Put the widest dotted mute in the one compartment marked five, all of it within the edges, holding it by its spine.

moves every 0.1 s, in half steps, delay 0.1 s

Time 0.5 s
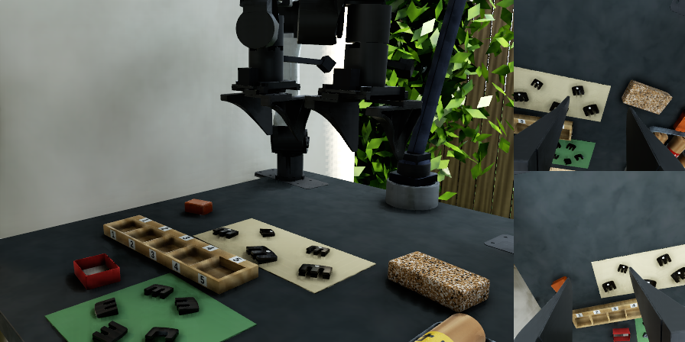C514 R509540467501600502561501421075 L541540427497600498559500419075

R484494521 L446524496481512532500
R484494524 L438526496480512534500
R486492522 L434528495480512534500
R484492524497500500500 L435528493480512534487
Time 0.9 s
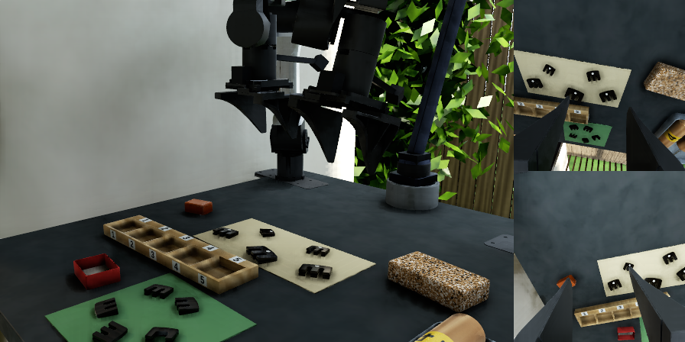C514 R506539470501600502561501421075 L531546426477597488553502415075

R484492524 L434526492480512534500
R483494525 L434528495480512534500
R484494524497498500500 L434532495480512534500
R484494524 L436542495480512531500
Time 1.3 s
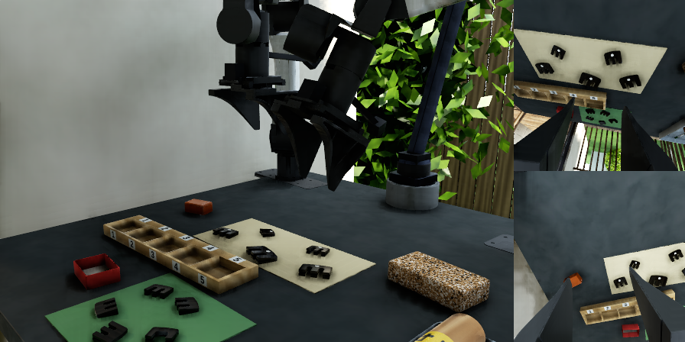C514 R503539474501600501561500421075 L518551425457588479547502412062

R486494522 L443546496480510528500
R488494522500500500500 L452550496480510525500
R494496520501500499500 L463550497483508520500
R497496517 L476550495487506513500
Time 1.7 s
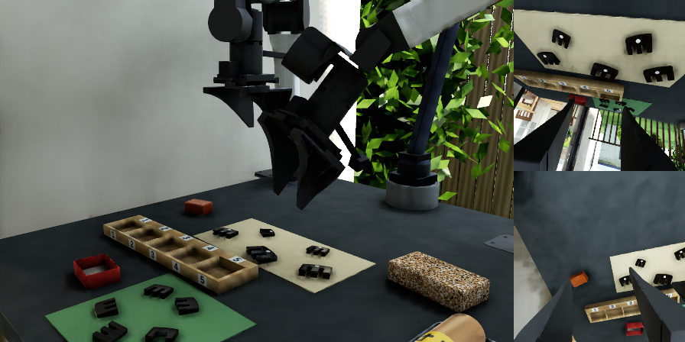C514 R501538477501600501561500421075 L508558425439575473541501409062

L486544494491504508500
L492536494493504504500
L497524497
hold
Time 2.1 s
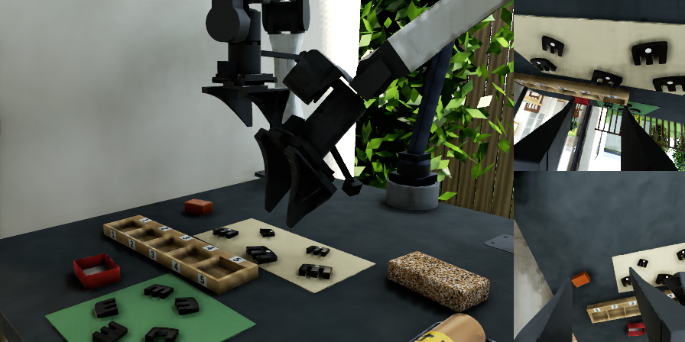C514 R500538478501600501561500421075 L505564424434570472539500408062

L501512496497500500500
hold
hold
hold
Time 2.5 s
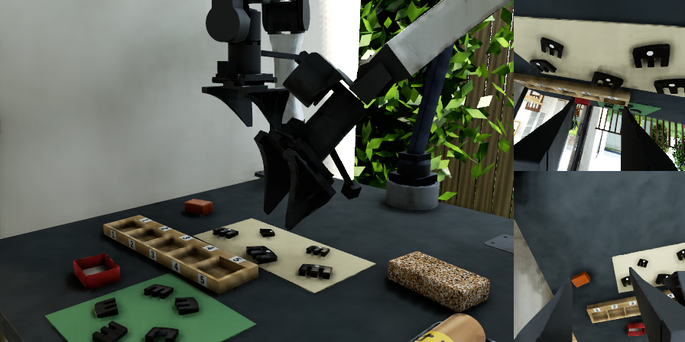C514 R500538478501600501561500421075 L504565424434570472539500408062

L493514490494504497500
L483520483494508497500
L480528483493510496500
L483532483493508496500
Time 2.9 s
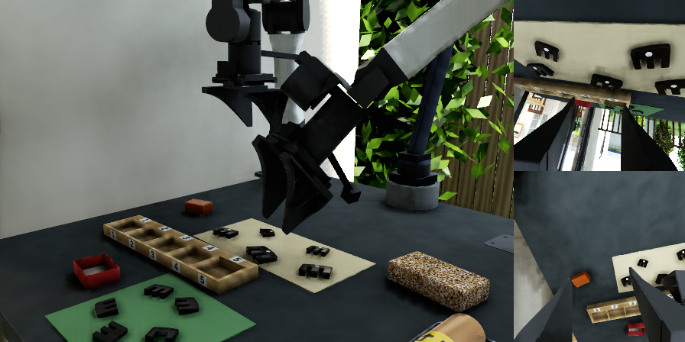C514 R500538478501600501561500421075 L503567423434570472537497407062

L490540487494506494500
L495548489496504493500
L497548491499502493500
L500542494
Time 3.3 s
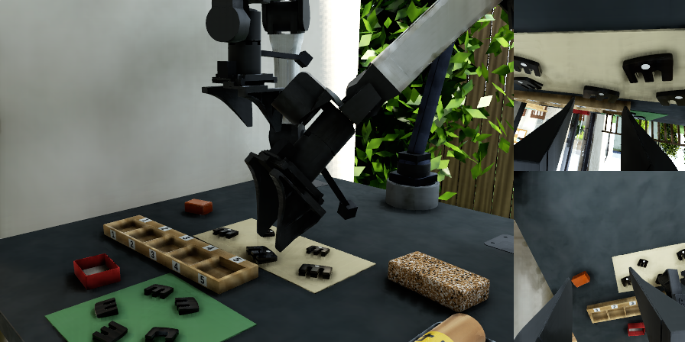C514 R500538478501600501561500421075 L501573421436571472534493406062

L501530496500502494500
L503522497
hold
hold
L501514499500502497479
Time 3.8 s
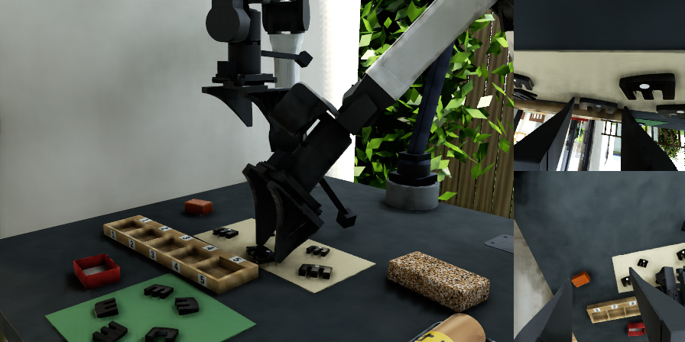C514 R500538478501600501561500421075 L501576420437572472534493406062

hold
hold
hold
L503508497502498493500
L499494496507492487500
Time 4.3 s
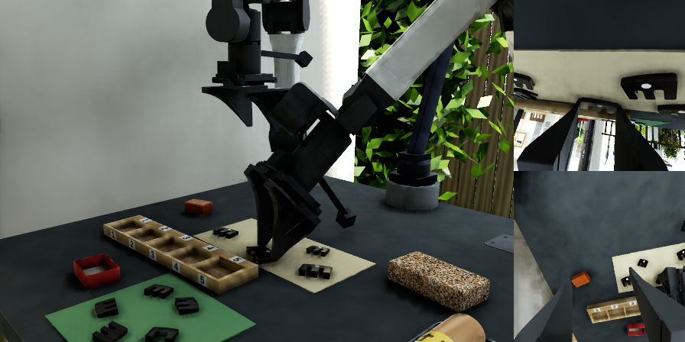C514 R500538478501600501561500421075 L501576420436572472534493406047

L494478494513484482490
L490460490517480478500
L483448486517478475500
L476444476519476473500
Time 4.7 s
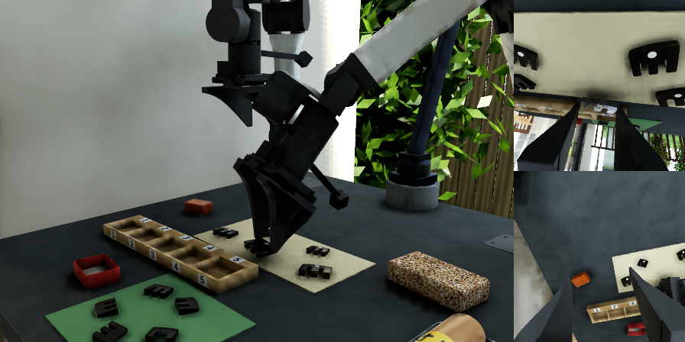C514 R500538478501600501561500421075 L500571419448581472541496409047

L468450467520474472500
L467462457520474469500
L464478451519474471500
L464494451519476473500
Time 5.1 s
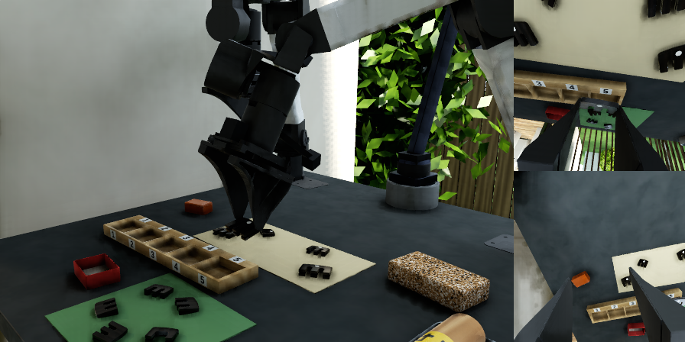C514 R500538478501600501561500421075 L494562413467591476554497416047

L468512459516480476500
L476526467513484482500
L485532479509488486500
L492528486506492492500
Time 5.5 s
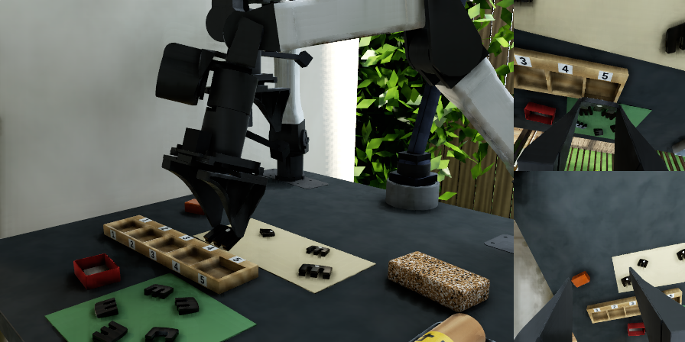C514 R500538478501600501561500421075 L488563406481596481562497422047

L494522491
hold
hold
L500518497503500497500
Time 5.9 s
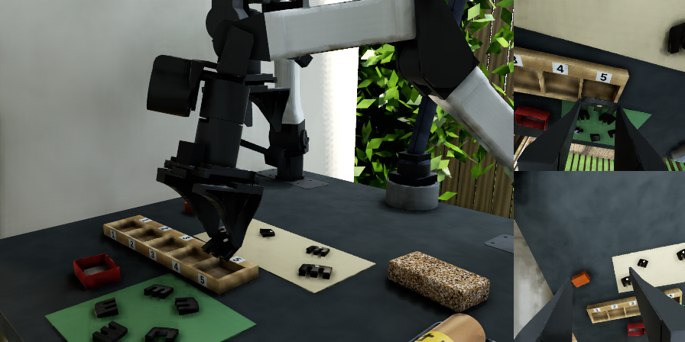C514 R500538478501600501561500421075 L487565405484597482564496423047

L500528494504502499500
L500536494503502497500
L501540496504502496500
L499536496
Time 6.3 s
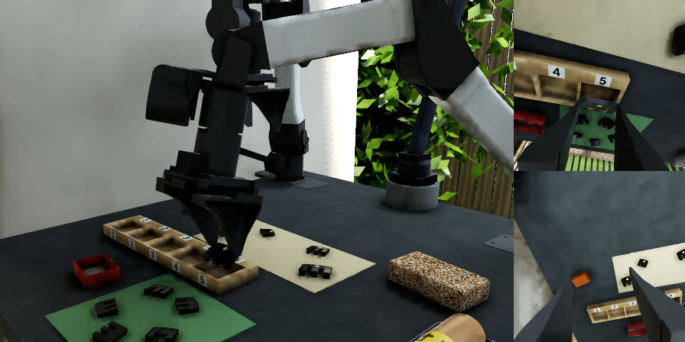C514 R500538478501600501561500421075 L487568404484597483563497423047

L497536494
L497536494501500496500
L500532494503500494500
hold
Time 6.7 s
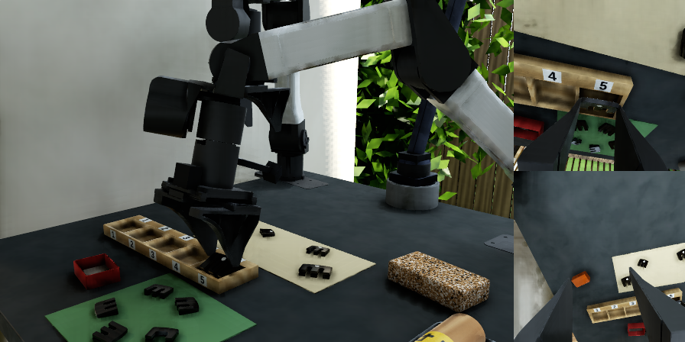C514 R500538478501600501561500421075 L487572404485597484563497422047

hold
L500520497500502497510
hold
hold
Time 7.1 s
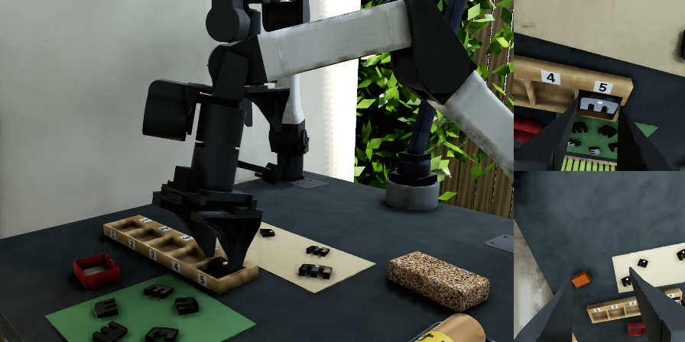C514 R500538478501600501561500421075 L487572404484598484563497422057

L501520496501500496500
hold
hold
L501482499500500500500
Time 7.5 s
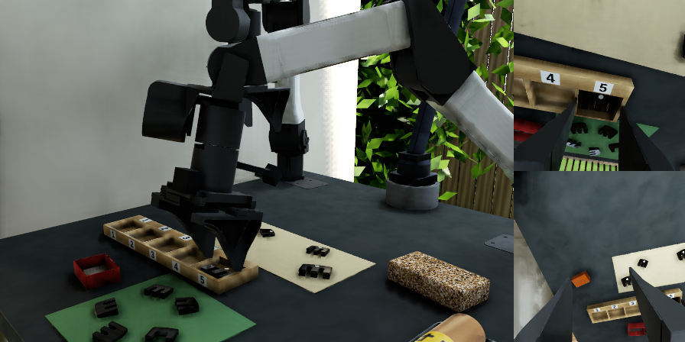C514 R500538478501600501561500421075 L487572403485598485563497422057

L506450500500500503500
L521428502
L540414501500500500500
L548402501
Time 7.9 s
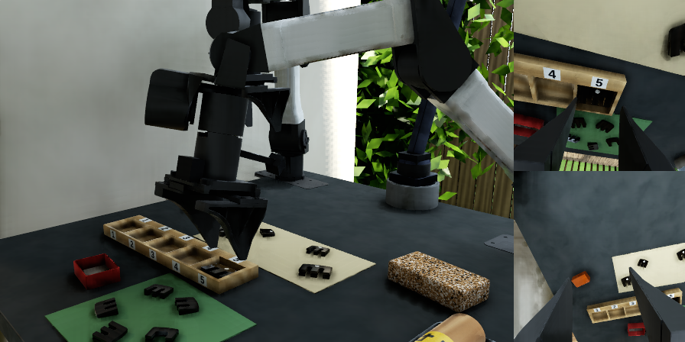C514 R500538478501600501561500421075 L489567404486598485563497422057

L549404505
L540416503500500506500
L530434499500500506500
L520460500
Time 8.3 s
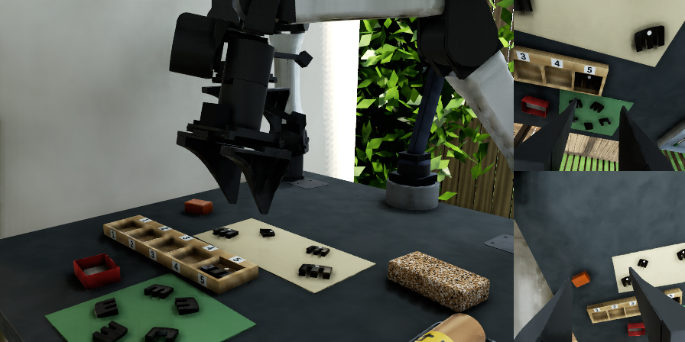C514 R500538478501600501561500421075 L496552404483597484563498422057

L513478499
hold
hold
hold
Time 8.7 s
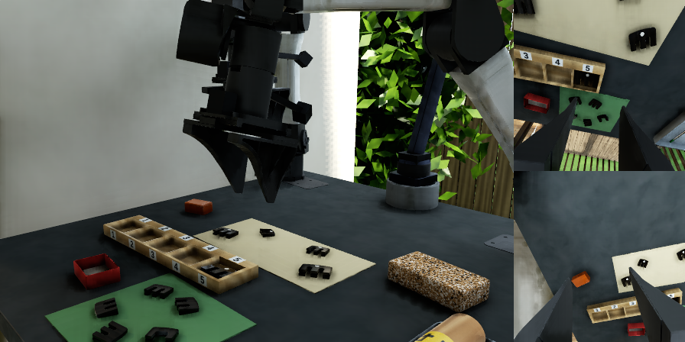C514 R500538478501600501561500421075 L497549404483597484563498422057

hold
hold
hold
hold
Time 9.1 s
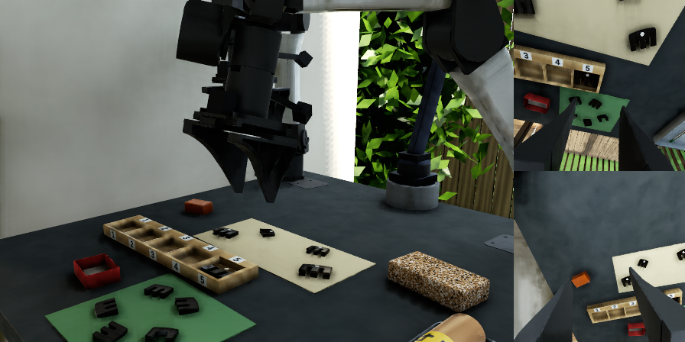C514 R500538478501600501561500421075 L497549404483597484563498422057

hold
hold
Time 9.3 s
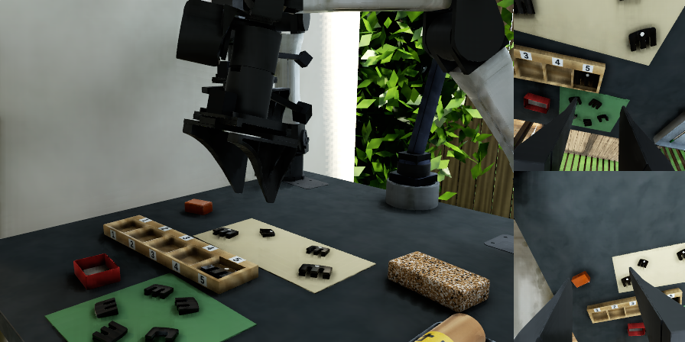C514 R500538478501600501561500421075 L497549404483597484563498422057

hold
hold
hold
hold
hold
hold
hold
hold
hold
hold
hold
hold
hold
hold
hold
hold
hold
hold
hold
hold
hold
hold
hold
hold
hold
hold
hold
hold
hold
hold
hold
hold
hold
hold
hold
hold
hold
hold
hold
hold
hold
hold
hold
hold
hold
hold
hold
hold
hold
R501496507
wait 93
done
